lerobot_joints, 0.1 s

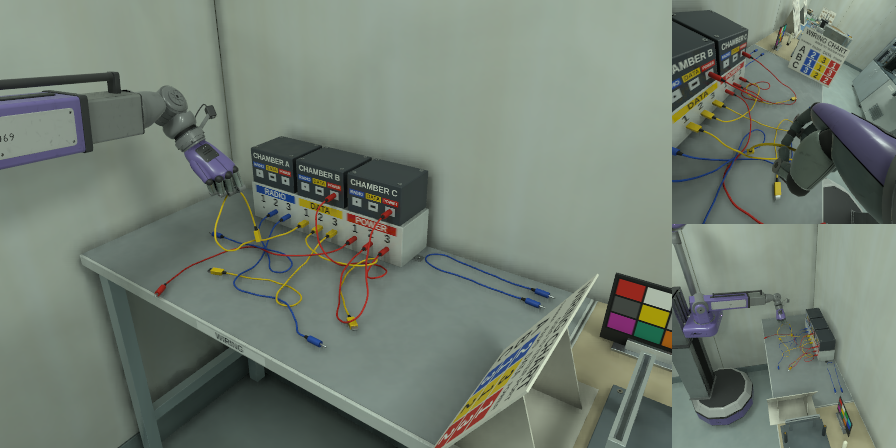R joints -18 82 108 -37 -82 117, 672 83 937, 25 6 -97, 4 -100 -5, 0, tips 18 39 103, 20 54 103, 7 33 70, -8 29 64, -17 31 57. Torso joints 714. Base. Camera 71 -849 1423, 62 63 -46, 70 -71 -2
{"j1.pos": -18.0, "j2.pos": 82.2, "j3.pos": 107.5, "j4.pos": -36.8, "j5.pos": -81.5, "j6.pos": 116.6, "grip.pos": 0, "thumb_x.pos": 18.3, "thumb_y.pos": 39.3, "thumb_z.pos": 103.2, "index_x.pos": 20.2, "index_y.pos": 53.8, "index_z.pos": 103.0, "middle_x.pos": 6.7, "middle_y.pos": 32.7, "middle_z.pos": 69.9, "ring_x.pos": -7.6, "ring_y.pos": 29.0, "ring_z.pos": 64.3, "little_x.pos": -17.0, "little_y.pos": 31.0, "little_z.pos": 56.7, "t1.pos": 713.6, "forward.pos": 0.0, "left.pos": 0.0, "turn_left.pos": 0.0}

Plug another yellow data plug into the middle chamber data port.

{"j1.pos": -20.0, "j2.pos": 82.1, "j3.pos": 123.9, "j4.pos": -36.7, "j5.pos": -82.4, "j6.pos": 118.2, "grip.pos": 0, "thumb_x.pos": 18.5, "thumb_y.pos": 46.9, "thumb_z.pos": 99.5, "index_x.pos": 21.3, "index_y.pos": 45.8, "index_z.pos": 97.4, "middle_x.pos": 6.7, "middle_y.pos": 32.6, "middle_z.pos": 70.6, "ring_x.pos": -7.7, "ring_y.pos": 29.1, "ring_z.pos": 63.5, "little_x.pos": -16.2, "little_y.pos": 31.0, "little_z.pos": 57.9, "t1.pos": 713.6, "forward.pos": 0.0, "left.pos": 0.0, "turn_left.pos": 0.0}
